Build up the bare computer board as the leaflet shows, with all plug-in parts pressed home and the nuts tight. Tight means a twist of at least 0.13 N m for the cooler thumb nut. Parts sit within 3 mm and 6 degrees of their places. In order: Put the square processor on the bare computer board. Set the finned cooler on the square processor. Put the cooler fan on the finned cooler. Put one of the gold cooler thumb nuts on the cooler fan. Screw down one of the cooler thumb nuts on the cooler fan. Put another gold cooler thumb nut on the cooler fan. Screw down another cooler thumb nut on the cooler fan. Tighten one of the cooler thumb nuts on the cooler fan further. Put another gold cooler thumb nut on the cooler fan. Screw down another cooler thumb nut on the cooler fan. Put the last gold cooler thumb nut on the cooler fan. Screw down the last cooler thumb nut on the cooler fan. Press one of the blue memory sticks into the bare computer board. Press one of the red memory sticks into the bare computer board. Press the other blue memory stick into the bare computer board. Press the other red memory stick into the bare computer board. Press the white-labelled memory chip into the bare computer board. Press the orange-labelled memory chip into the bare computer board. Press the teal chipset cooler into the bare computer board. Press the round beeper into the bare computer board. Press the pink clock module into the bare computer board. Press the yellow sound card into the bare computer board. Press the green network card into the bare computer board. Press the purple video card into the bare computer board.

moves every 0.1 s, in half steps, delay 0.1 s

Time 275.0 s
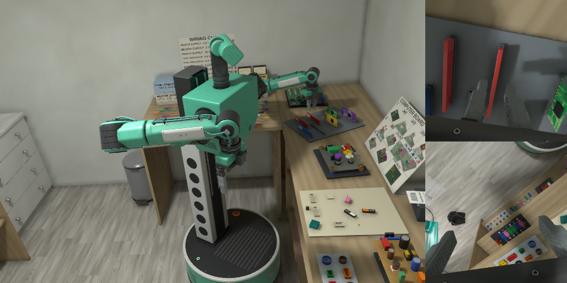C530 R498680492499600500557500582110e407635507 L621748741500600500593500536023e537720772

hold
L498498500500500500500
hold
hold
L500500502
L499500504
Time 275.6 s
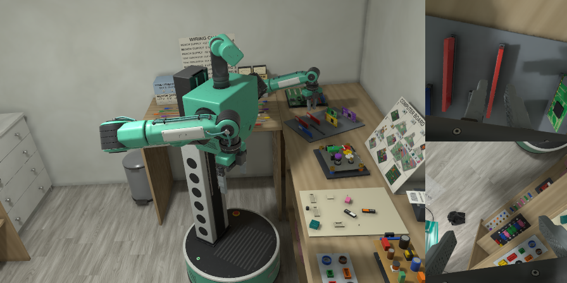C530 R498680492499600500557500582110e407635507 L621748741500600500593500536023e538720772

hold
hold
hold
L501518492
L503536482
L505544483
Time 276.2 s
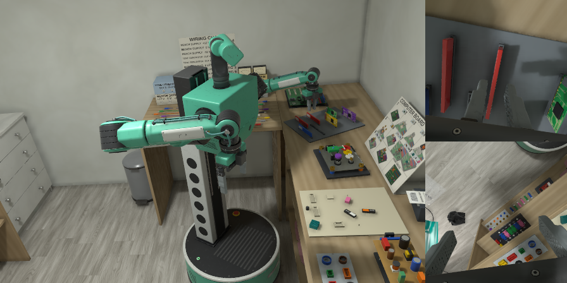C530 R498680492499600500557500582110e407635507 L621751740500600500593500536023e538721772

L504542489
L501534494
L498522498
L498510500
L498502502
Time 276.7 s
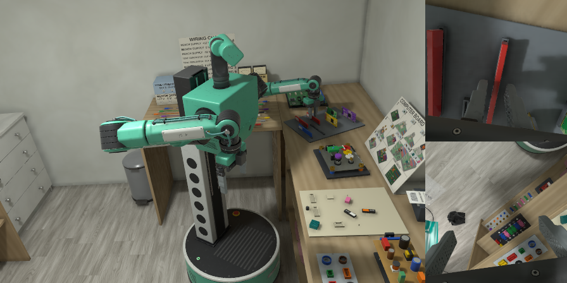C530 R498680492499600500557500582110e407635507 L622760737500600500593500536023e538722771

hold
hold
L498498500500500498476
hold
hold
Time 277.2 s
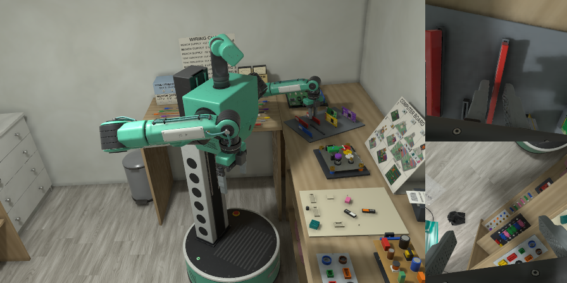C530 R498680492499600500557500582110e407635507 L622760737501600500593499536009e537723771

L498500502
L498496502
L498480502
L499462504
L509460528500504500500
L519470556500508500500
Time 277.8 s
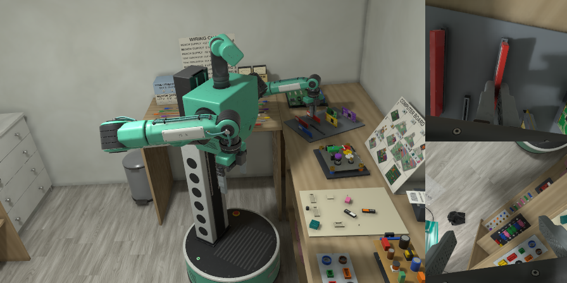C530 R498680492499600500557500582110e407635507 L622756738501600500593499536005e538722772

L530480582500512500500
L537486602500516500500
L539490612500520500500
L540492617500524500500
L542494619502526498500
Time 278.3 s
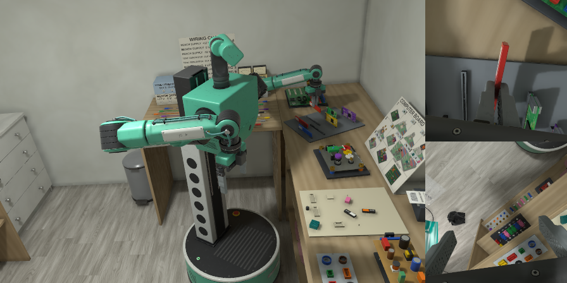C530 R498680492499600500557500582110e407635507 L631751760500600499597500524005e541717774

L544492619502526498500
L542492619502524498500e543458510
L541494615502522498500
L535498604502518498500
L529502586502512498500e552490491
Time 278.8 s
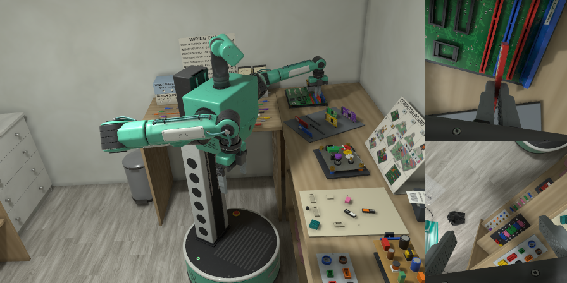C530 R498680492499600500557500582110e407635507 L642750792500600498600500501005e552707776

L522512561504508501500e543498489
L514518537
L505510519502502498500
hold
hold
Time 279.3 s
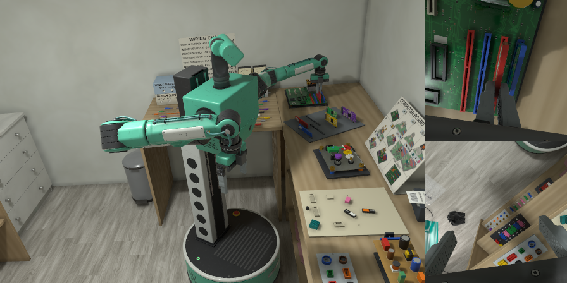C530 R498680492499600500557500582110e407635507 L648753806500600500600500494005e561705774

L498498500
hold
L498506500
L498514500498500500500
L498518500
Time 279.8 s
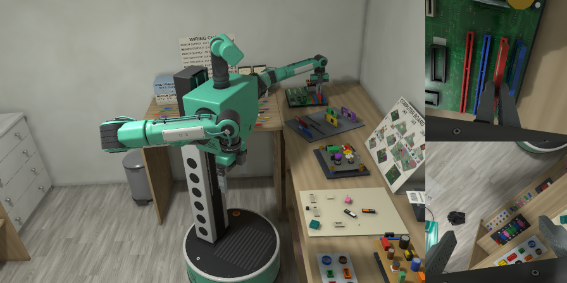C530 R498680492499600500557500582110e407635507 L648754806500600500600500494005e561706774

L498516500
L496510499
hold
hold
hold
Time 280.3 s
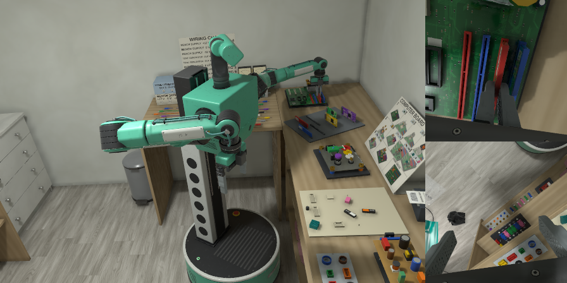C530 R498680492499600500557500582110e407635507 L648757806500600499600500494005e561706774

L498512502
L498522502
L498528502
L496536501
L496538501
hold
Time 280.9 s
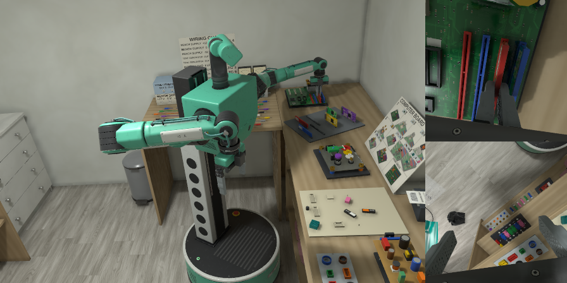C530 R497680492499600501557500582110e407635507 L648757806501600500600499494005e562707774

hold
L496524501
L496512501
L498504502
L498498500
L498496500
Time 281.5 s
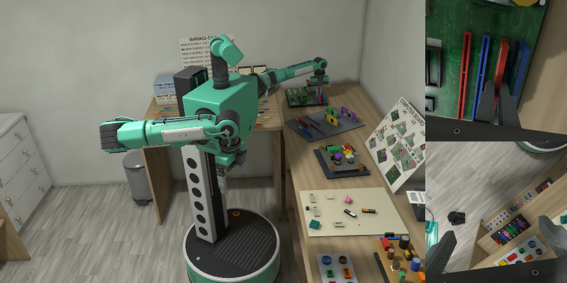C530 R498680492499600500557500582110e407635507 L648757806500600499600500494005e561707774

hold
hold
L498496500500500500510
L498496500500500500508
hold
hold
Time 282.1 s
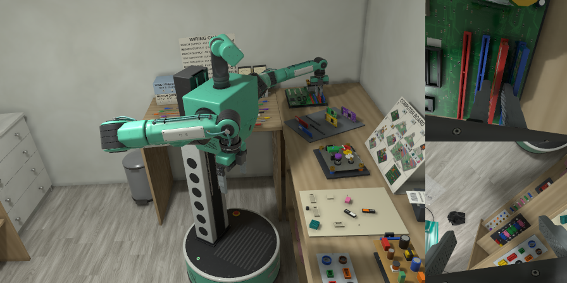C530 R498680492499600500557500582110e407635507 L648757806500600500600500494013e561707774

L498494500
L498478500
L494460497
L487460479500498500500
L479468458500496500500
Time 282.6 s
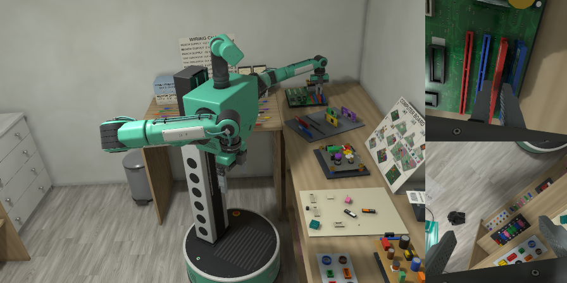C530 R498680493499600500557501582110e407635507 L648753806500600499600500494013e561706774

L467478433500494500500
L457484411500492500500e445530502
L451490398498490500500e441532500
L448496389498488500500
L447500387498486500500
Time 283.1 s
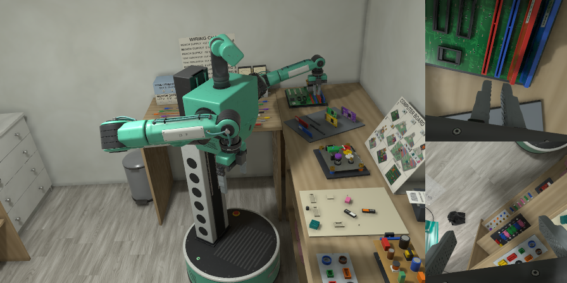C530 R498680492499600500557501582110e407635507 L638747784501600500600499502013e546714774

L445500385498484502500
L445500385498482502500
L447502387498482502500e469524491
L447502387498482502500e471496503
L447500385498482502500e479494504
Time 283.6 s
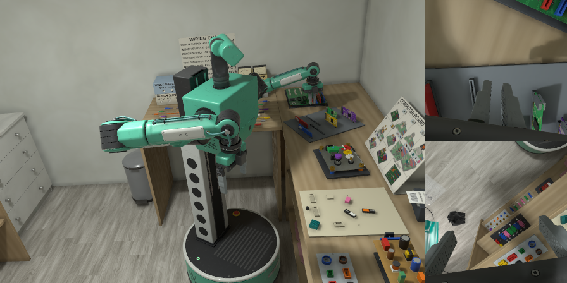C530 R498680492499600500557501582110e407635507 L624747754501600500598499517013e536721772

L445502385498484502500
L447502387498486502500
L448500391498486500500e504492503
L450500394498488500500e514476511
L455502407498490502500e523484506
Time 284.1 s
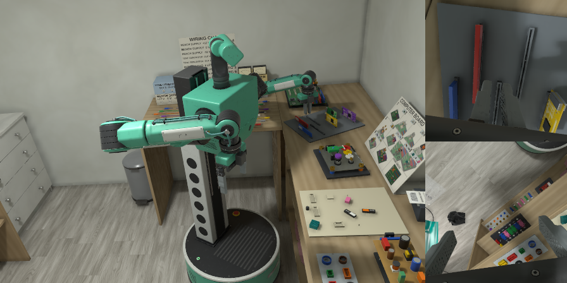C530 R498680492499600500557500582110e407635507 L610748724501600501595499531013e535720773

L463502422498492502500
L474500443
L481500460498498502500
L489500480
hold
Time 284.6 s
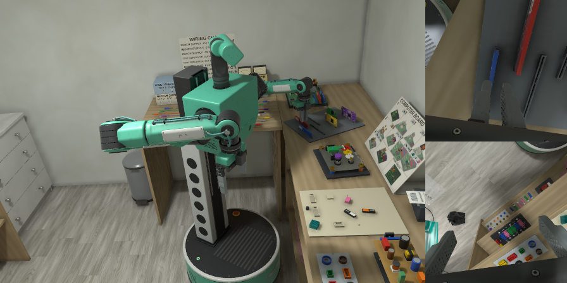C530 R498680492499600500557500582110e407635507 L602748708500600500593500536013e541720773

hold
hold
L501514492500500500510
L505530483
L505536483
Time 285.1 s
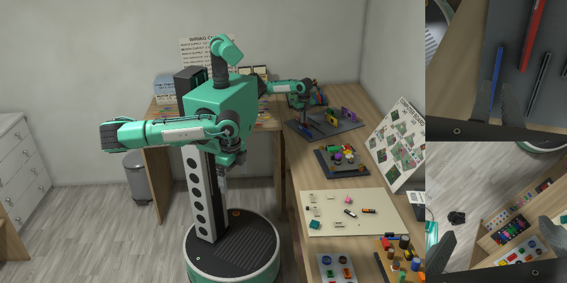C530 R498680492499600500557500582110e407635507 L602750706500600500593500536023e543720772

L502536488
L501530494500500498500
L498524498
L498518502
L498512502
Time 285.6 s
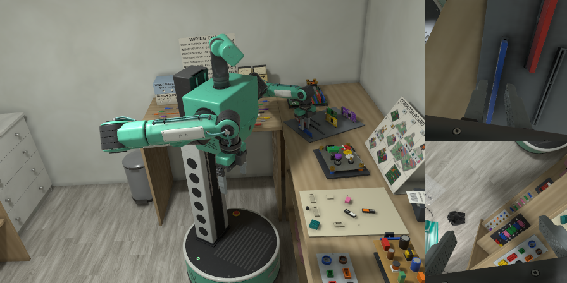C530 R498680492499600500557500582110e407635507 L603758703501600500593499536023e543720772

L498506502
hold
hold
hold
L500500500500500500476
hold
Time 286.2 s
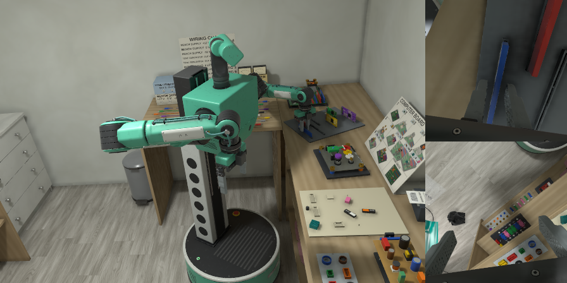C530 R498680492499600500557500582110e407635507 L603760703501600500593499536023e542720772

hold
L498498502
L498486502
L498464502
L502448511
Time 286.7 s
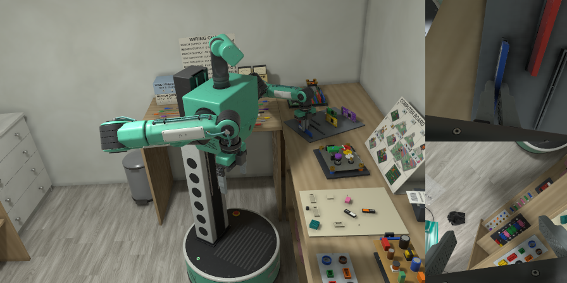C530 R498680492499600500557500582110e407635507 L603758703501600500593499536005e543720772

L509444530500502500500
L519454556500504500500
L529472580500506500500
L536486598500510500500
L539496611500512500500
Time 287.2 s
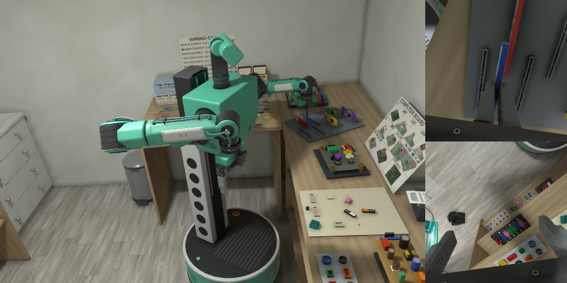C530 R498680492499600500557500582110e407635507 L607747714500600500594500533005e539720773

L542504617502514498500
L544506619502514498500
L544506619502516500500e492478511
L544506621502518498500
L544504621502518498500
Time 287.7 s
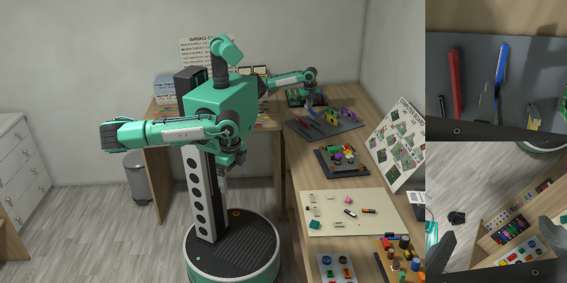C530 R498680492499600500557500582110e407635507 L619748745500600499598501521005e534717774

L544504619502518498500
L544504619502518498500
L544504621502516498500e536486504
L544504619502514500500e547496498
L543506615502514500500
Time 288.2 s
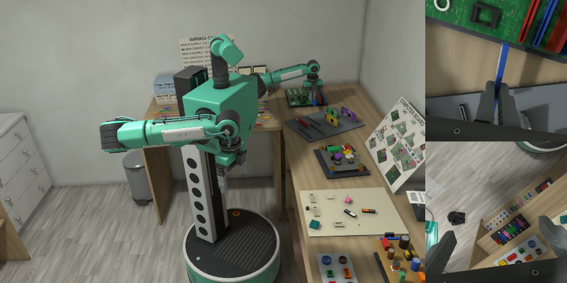C530 R498680492499600500557500582110e407635507 L632749780500600499600500503005e542712776

L540506605502512498500
L533506591502508498500
L524506571504506499500
L518508550
L511508530502502500500
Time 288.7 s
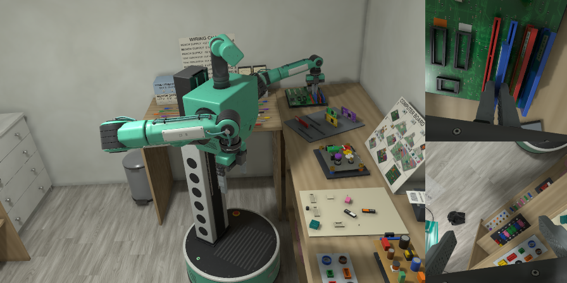C530 R498680493499600500557500582110e407635507 L641752804500600499600500495005e553707776

L504504513
hold
hold
hold
hold
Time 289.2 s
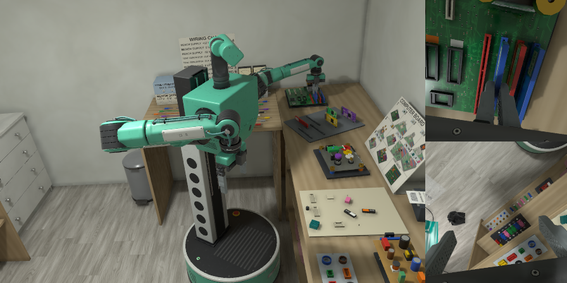C530 R498680492499600500557500582110e407635507 L642753807500600499600500494005e555706776

L498504500500500498500
L498512500
L498512500
L500508500
L498510500
L498510500
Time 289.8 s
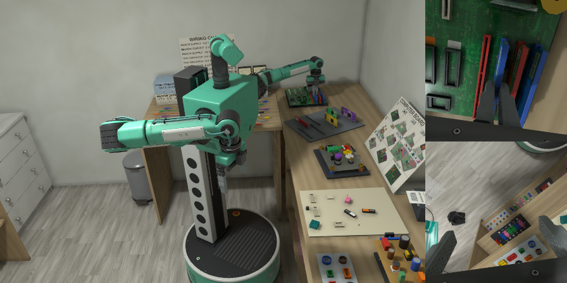C530 R498680493499600500557500582110e407635507 L642755807500600500600500494005e555707775

L498506500
hold
hold
L498510500
L498520500
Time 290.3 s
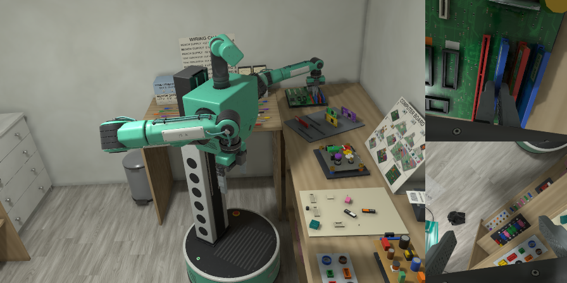C530 R498680492499600500557500582110e407635507 L642757806500600499600500494005e555708775

L498528502
L498536502
L498536502
hold
hold
L496522501
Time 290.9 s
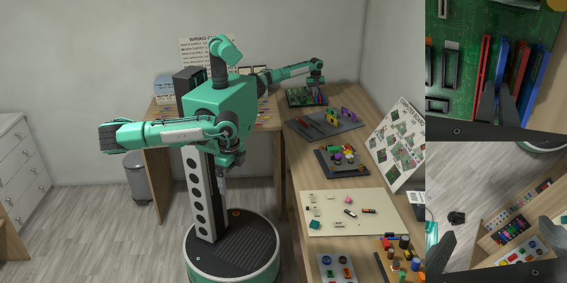C530 R497680492499600500557500582110e407635507 L642757806501600500600499494005e555708775

L496510501
L498502502
L498496500
hold
hold
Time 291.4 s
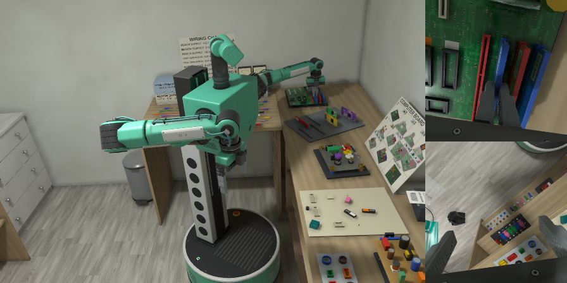C530 R498680493499600500557500582110e407635507 L642757806501600500600499494005e554708775

hold
L498496500498500500510
L498496500498500500508
hold
hold
L498494500
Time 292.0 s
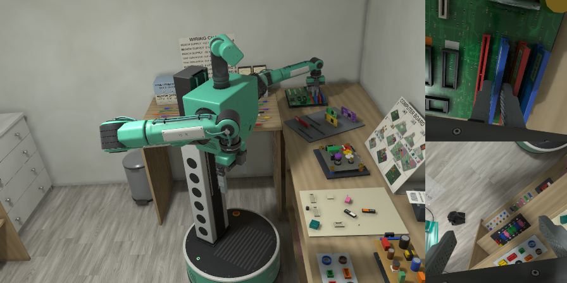C530 R498680492499600500557500582110e407635507 L642757806501600499600499494013e555708775

L498478500
L496460497e497484506
L484460475502496500500
L471470448502494500500
L458482428500490500500
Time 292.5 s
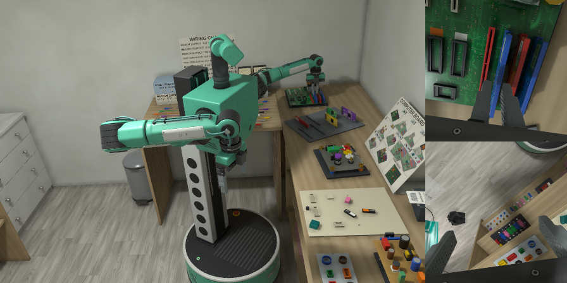C530 R498680493499600500557501582110e407635507 L639750801500600500600499496013e550708776

L449492412498488500500
L442498401498484500500
L441498396498480500500
L439498394498478502500e447532489
L440500392498478502500e451528487
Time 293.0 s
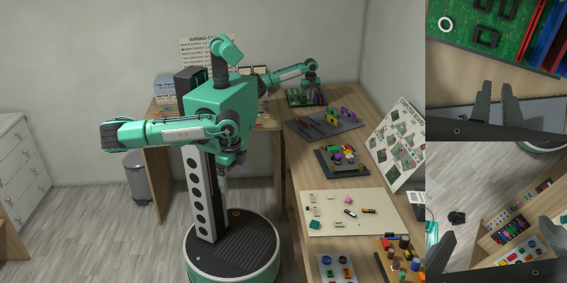C530 R498680492499600500557501582110e407635507 L626748778501600500599499510013e537716775

L440500392498478502500
L442498392498478500500
L441498394498480502500
L444500401498484502500
L452500414498486502500e475496502
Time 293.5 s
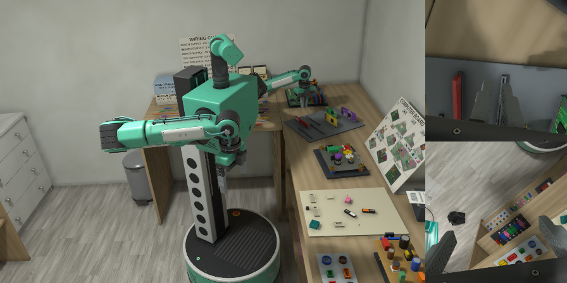C530 R498680492499600500557500582110e407635507 L610748748501600500595499530013e525725770

L458500428498490502500e480480509
L467500443498494502500
L477500459498496500500
L487500479
hold
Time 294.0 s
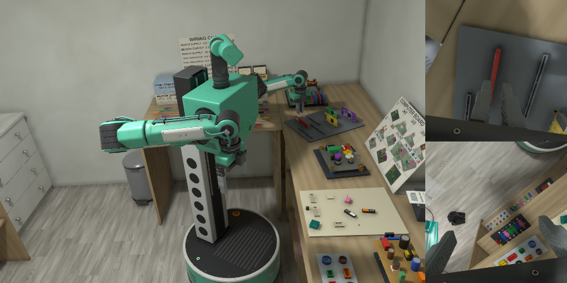C530 R498680492499600500557500582110e407635507 L602748734501600500593499536013e522724770

hold
hold
L500498500500498500500
hold
L498500500500500500500e498472514
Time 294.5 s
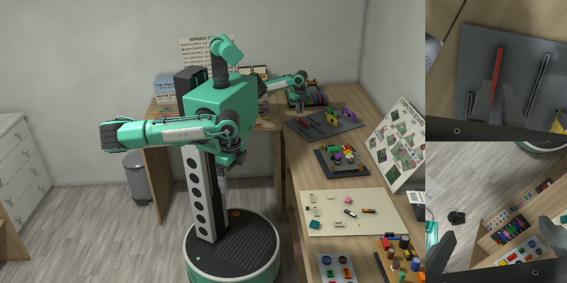C530 R498680492499600500557500582110e407635507 L602748734500600500593500537013e522724770

L498500502e494446525
Le493438527
Le496440524
Le497444520
Le500460512
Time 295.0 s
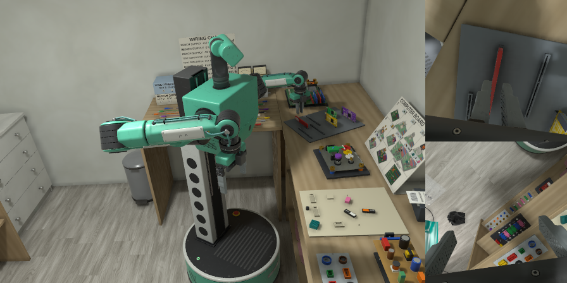C530 R498680492499600500557500582110e407635507 L602748734500600500593500536013e521712776

hold
hold
hold
L498500500
L501502496
L504502489498502502500
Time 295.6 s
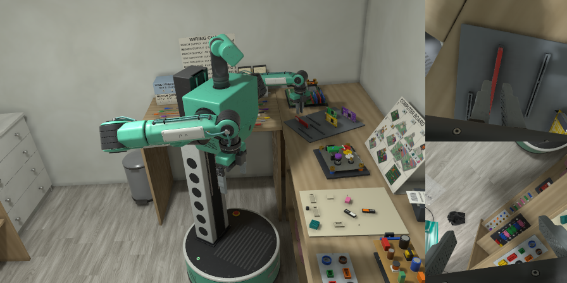C530 R498680492499600500557500582110e407635507 L602748734500600500593500536013e521707777

L505504481498504502500
L507508473498506502500e525512498
L510508465498506502500e533516498
L512508457498508502500e539514499
L513508451498510502500e547514496
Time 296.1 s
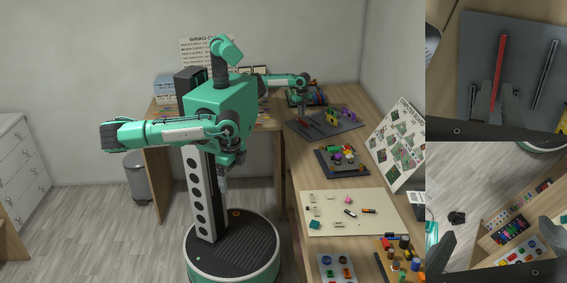C530 R498680492499600500557500582110e407635507 L605750727499600498595502532013e529709777

L514508446496510501500e550516495
L514508442498510502500e558514494
L515506438500512502500e566514491
L513504435500514502500e571508490
L511500435500516500500e573502487
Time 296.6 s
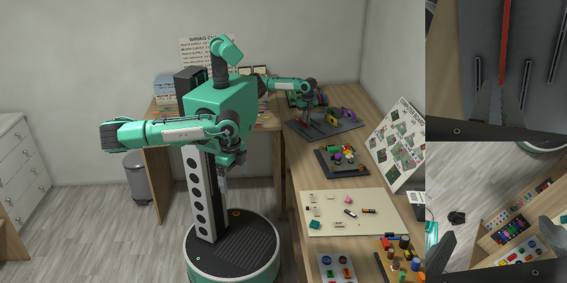C530 R498680492499600500557500582110e407635507 L608752713497600497597504523013e542712776

L509498437502516500500e575498487
L509496439506516499500e580494484
L508492443508514499500e582486482
L507490448509514497500e583474478
L506488456513514496500e581470480
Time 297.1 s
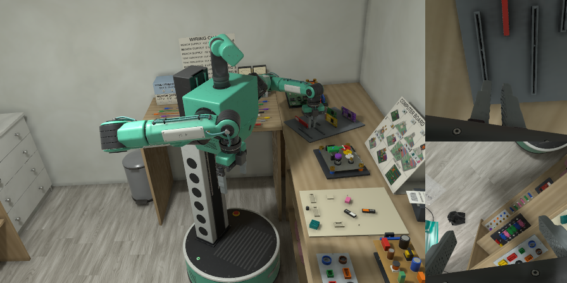C530 R498680492499600500557500582110e407635507 L612752694497600503600503508013e568709771

L504484466515512495500e577460479
L506480477517510493500e573448478
L506480489520510491500e567438479
L508476499522508490500e561430478
L511472508522506490500e550428482
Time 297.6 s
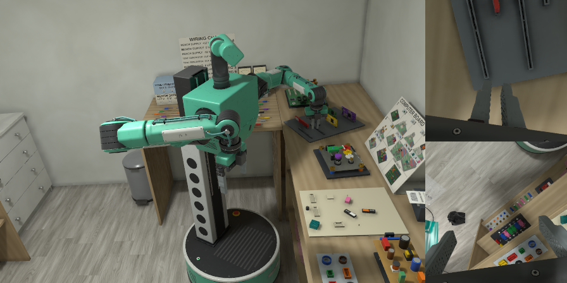C530 R498680492499600500557500582110e407635507 L614748687503598518600497498013e584698766

L514468515520504489500e539420485
L513468521518504491500e526418488
Re500498500 L514464525515504495500e516418491
L514462527513504496500e505424497
L515460531511502498500e494426501
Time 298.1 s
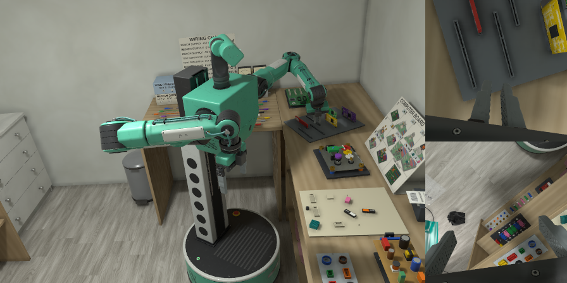C530 R498680492499600500557500582110e406635507 L618739692513592537599489492013e593672762

L511460532508502499500e485432503
L511460532506500501500e479434506
L508462536504498501500e470442511
L505462540502496500500e461448513
L500462545500494502500e453450516
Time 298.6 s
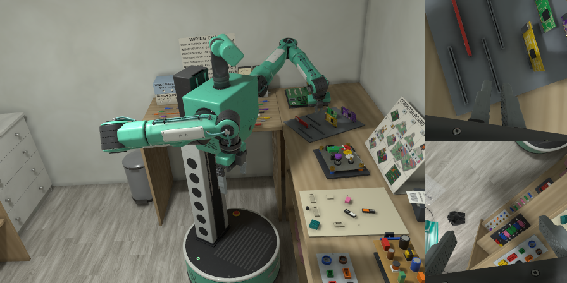C530 R498680492499600500557500582110e407635507 L621730700513590542599490491013e588657763

L498464546500492502500e451456516
L494466548498490502500e444462519
L490470547496488501500e440470520
L485474548494488501500e435476521
L484478546492486501500e433482521
